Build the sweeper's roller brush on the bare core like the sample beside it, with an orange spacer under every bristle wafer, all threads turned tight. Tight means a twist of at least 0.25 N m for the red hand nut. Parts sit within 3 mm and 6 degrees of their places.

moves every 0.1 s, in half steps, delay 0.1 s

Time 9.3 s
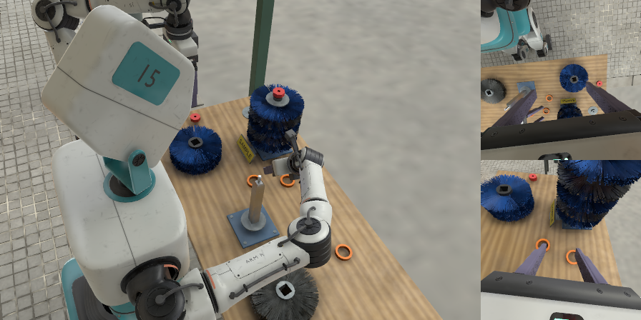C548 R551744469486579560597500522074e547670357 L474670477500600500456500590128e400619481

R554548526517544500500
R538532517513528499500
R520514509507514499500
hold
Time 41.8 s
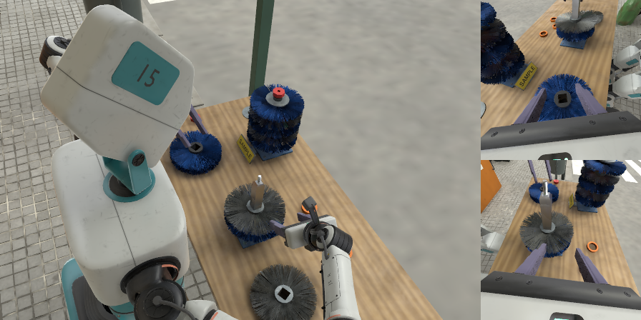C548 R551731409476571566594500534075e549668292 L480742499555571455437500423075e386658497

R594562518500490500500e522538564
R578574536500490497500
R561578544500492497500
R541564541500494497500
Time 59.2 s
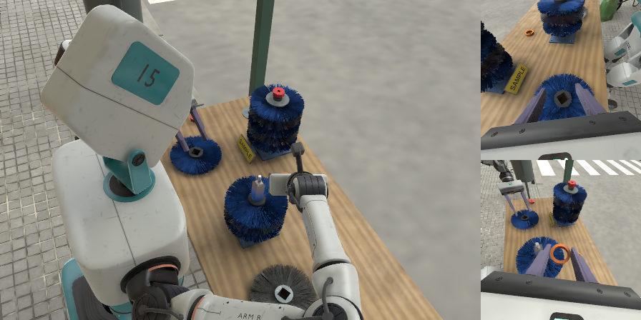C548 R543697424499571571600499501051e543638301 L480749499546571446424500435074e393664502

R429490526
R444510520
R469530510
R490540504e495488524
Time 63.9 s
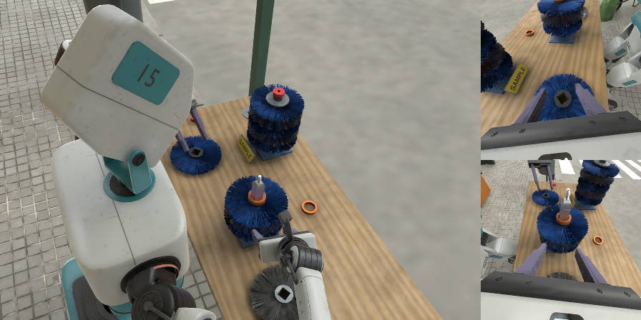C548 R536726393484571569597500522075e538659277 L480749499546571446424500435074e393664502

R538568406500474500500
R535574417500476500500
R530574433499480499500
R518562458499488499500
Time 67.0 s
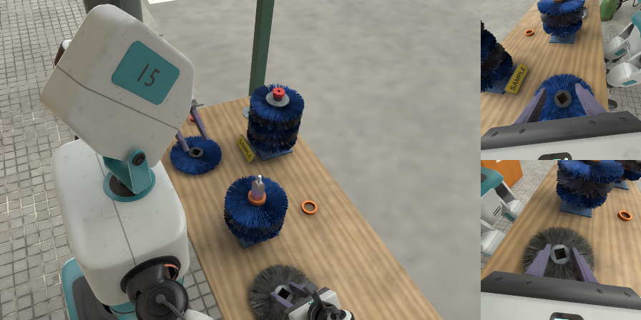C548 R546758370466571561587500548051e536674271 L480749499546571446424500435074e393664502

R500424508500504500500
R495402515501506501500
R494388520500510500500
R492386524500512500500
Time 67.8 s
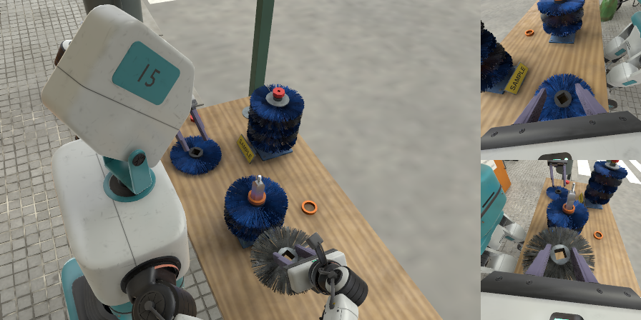C548 R544715378475572565594500535051e529666265 L480749499546571446424499435074e393664502

R484398553501516501500e518456527
R481408567501516499500 L500500500
R474428583501518499500
R471448594501518501500
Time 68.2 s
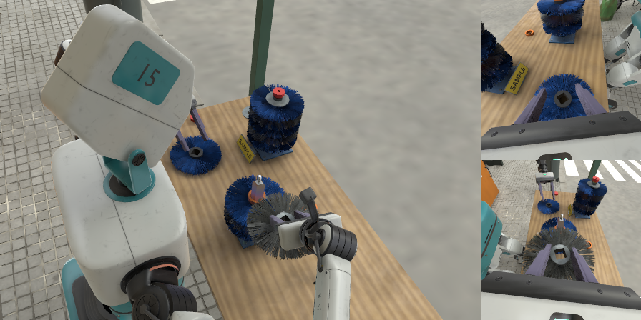C548 R540694391484572568597499523051e533656271 L480749499546571446424500435074e393664502

R469472604501516501500e529428580
R469490610503514500500e523424594
R467502608503514500500
R470508600503514500500
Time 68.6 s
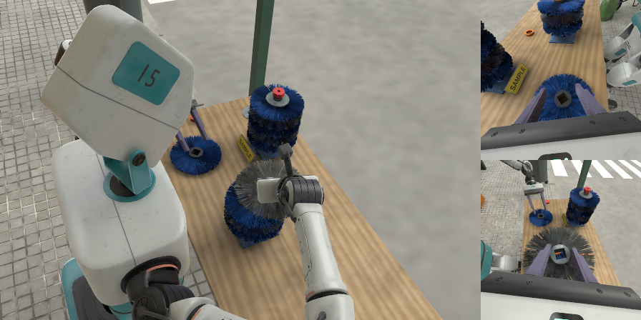C548 R533689414492571569599500512051e539640289 L480749499546571446424500435074e393664502

R478516576503510500500
R487522551501506501500
R495530524501504501500
R498538507e498490518
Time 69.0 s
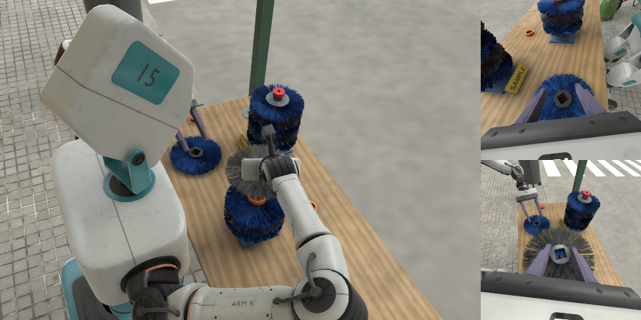C548 R528693429496571570600500505051e540629308 L480749499546571446424500435074e393664502

R500540500e498494513
R501536499e501500513
R501522499e501502507
Re500500503
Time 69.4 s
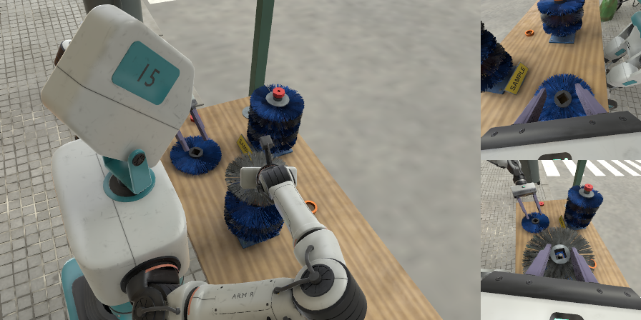C548 R528701429497571571600500505051e540628311 L480749499546571446424500435074e393664502

hold
hold
R500510500
R501520499
R501526499
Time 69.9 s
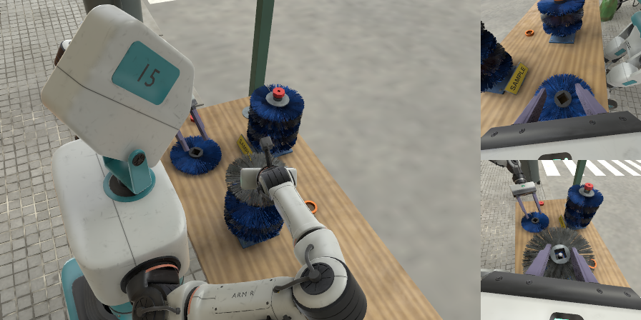C548 R528702429497571570600500505051e540628312 L480749499546571446424500435074e393664502

R500530500
R500544500e505504520
R499556499e519526518
R499550499e524536511
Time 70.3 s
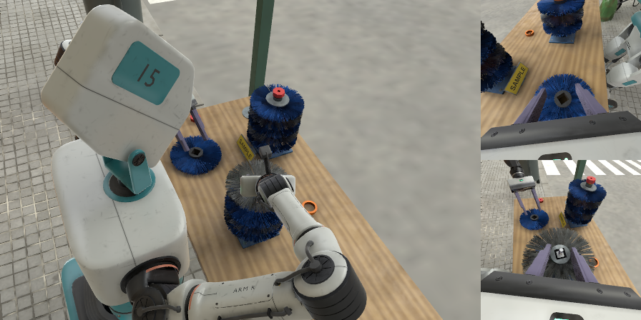C548 R528710429497571571600500505051e541629315 L480749499546571446424500435074e393664502

R500536500500500500521
R500516500
R500504500
hold
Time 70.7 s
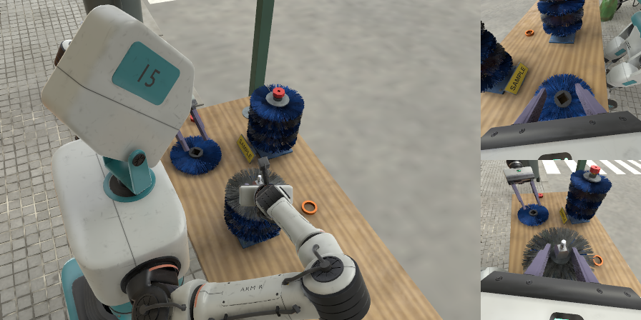C548 R528718429497571571600500505064e545635317 L480749499546571446424500435074e393664502

hold
hold
R500488483e499502476
R504476463e496504449
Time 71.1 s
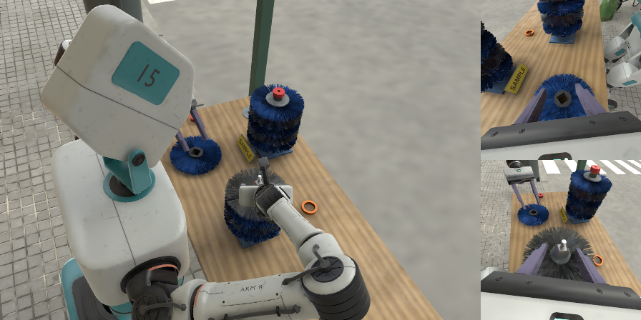C548 R528718429497571570600500505072e545635317 L480749499546571446424500435074e393664502

R511468451500500500503e488500432
R520464448
R536466463
R557474482500498500500
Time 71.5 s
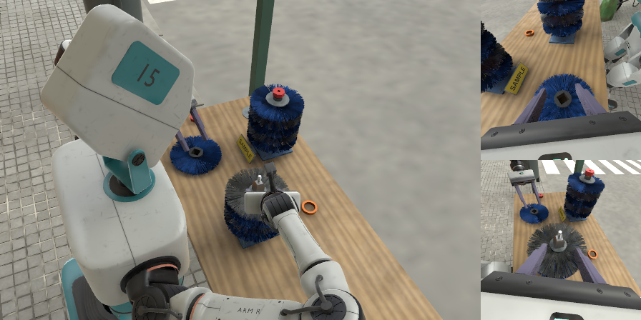C548 R532710418497571571600500504072e543636303 L480749499546571446424500435074e393664502

R582484502500498500503
R601492520499498499500
R608502535499496499500
R603514545
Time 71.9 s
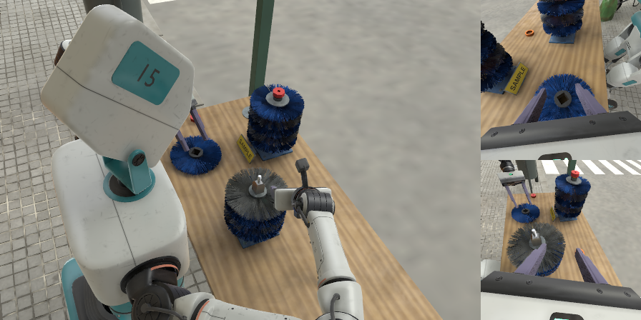C548 R551707420496571570600500506075e546644298 L480749499546571446424500435074e393664502

R593534549501498499500
R581550553501498499500
R561570555e522546570
R542588556500498497500e517550570
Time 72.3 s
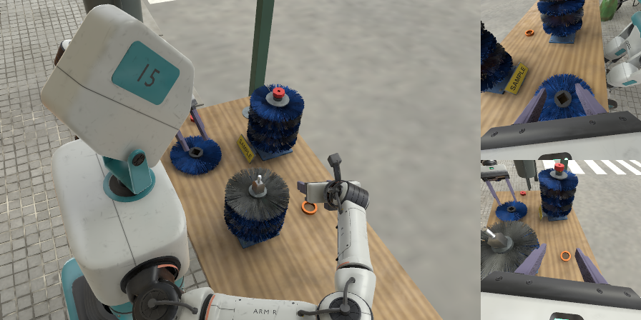C548 R570716431493571570600501509075e552656311 L480749499546571446424500435074e393664502

R527600554e512558568
R516604551
R510604543501500499500
R508598534
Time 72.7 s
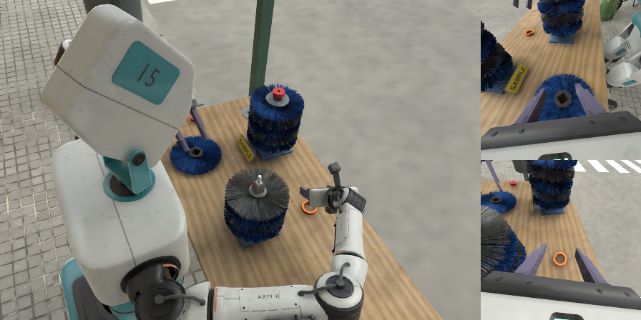C548 R575738443493571570600501510075e555669326 L480749499546571446424500435074e393664502

R504576521500500497500
R501550510
R501526504
R501508501
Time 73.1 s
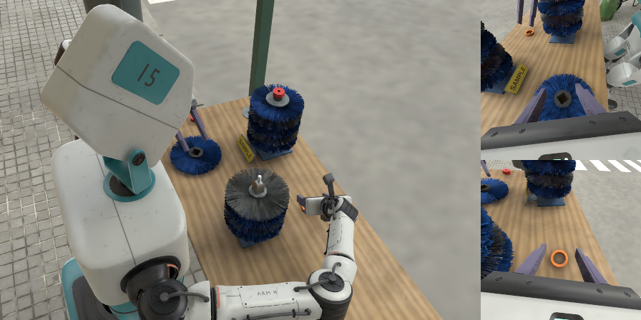C548 R576753446493571570599500510075e554680333 L480749499546571446424500435074e393664502

hold
hold
R500520500
R500540500
R499546501
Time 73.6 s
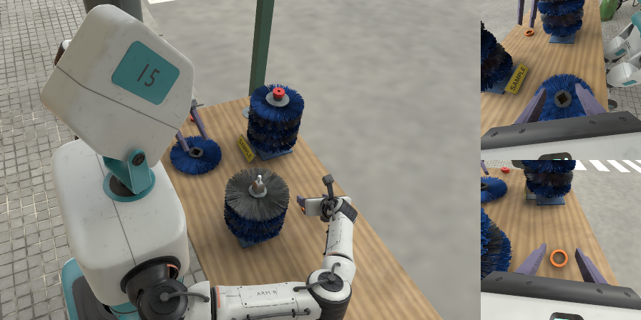C548 R576754446493571570599500510075e554682333 L480749499546571446424500435074e393664502

R500540500
R500524500
hold
hold
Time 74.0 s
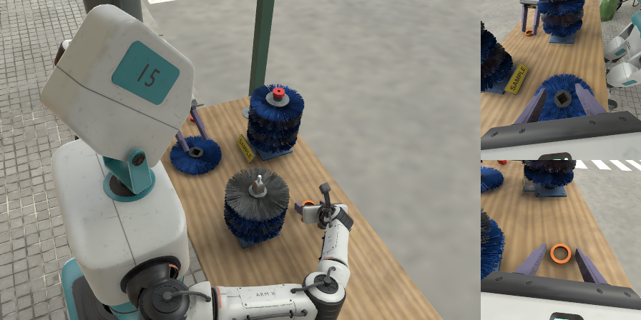C548 R576763447493571570599500510075e553688335 L480749499546571446424500435074e393664502

R499500499500500500460
R499500499500500500460
R500500500500500500460
hold
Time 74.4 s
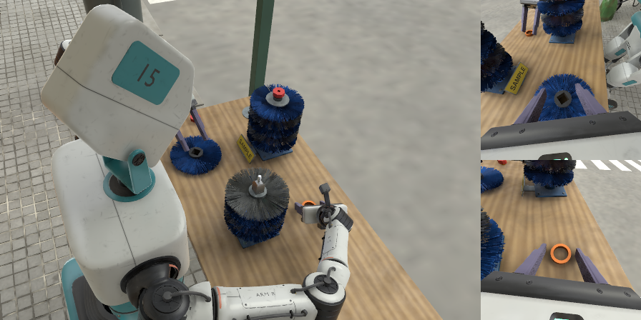C548 R576763446493571570599500510075e553688335 L480749499546571446424500435074e393664502

R500500500500500500460
R500500500500500500490
R500500500500500500490
R500500500500500500490
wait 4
R500480500
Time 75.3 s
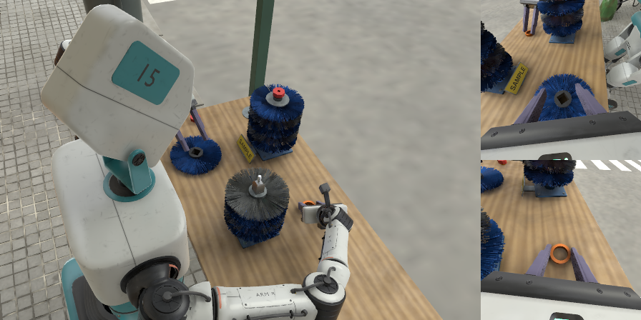C548 R576763447493571570599500510050e553688335 L480749499546571446424500435074e393664502

R500456500
R499424499
R494402497e509428483
R487390495
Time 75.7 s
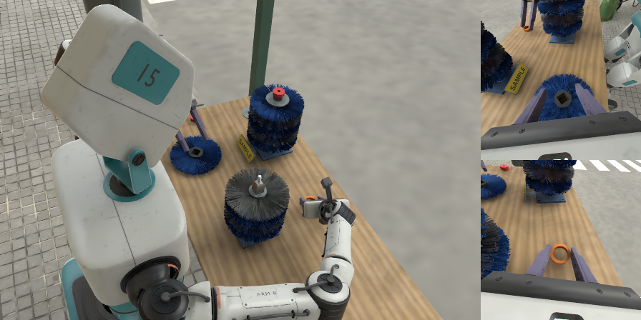C548 R576753446493571570600499510050e554681333 L480749499546571446424500435074e393664502

R482386495
R476386492
R469388488
R459392486
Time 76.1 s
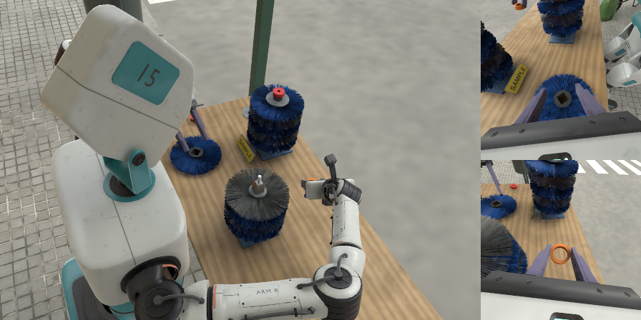C548 R572728445494571570600499510050e555664328 L480749499546571446424500435074e393664502

R451396483
R434408477e480430464
R419422472e476432463
R408442466e473440460
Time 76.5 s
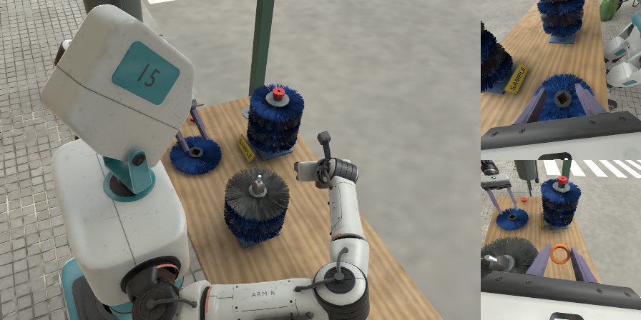C548 R561706441494571570600499510050e551648320 L480749499546571446424499435074e393664502

R399462463e470444460
R399476463e470448465
R405486466e470454474
R427500473e476466484
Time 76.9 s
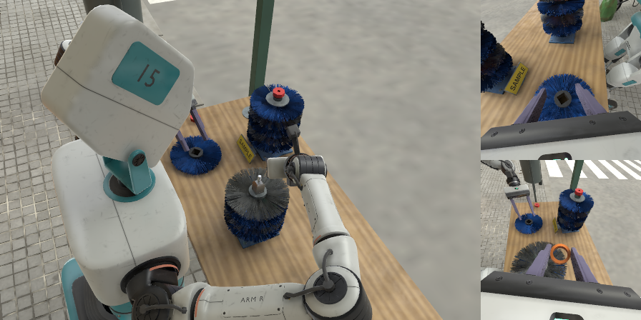C548 R540696433494571570600499510050e544635312 L480748499546571446424500435074e393664502

R452512482e485480493
R476526492e496494504
R493538498e503502511
R499542501e504502513
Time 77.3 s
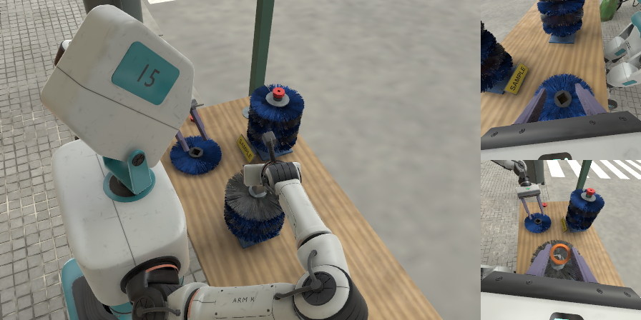C548 R528698429494571570600499510050e541630310 L480749499546571446424500435074e393664502

R500538500e504500513
R500522500e503500509
Re500500503
hold
